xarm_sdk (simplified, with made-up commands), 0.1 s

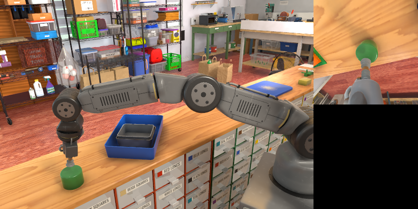R 625 397 72, 14 10 -98, -49 -86 -16, 40. Camera 59 725 510, 54 -74 -39, -82 -57 -4
arm.set_servo_cartesian([625.4, 397.2, 71.6, -170.9, -4.3, -30.5])
arm.set_gripper_position(850)

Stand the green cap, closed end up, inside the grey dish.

arm.set_servo_cartesian([627.3, 396.1, 66.6, -171.4, -4.1, -30.5])
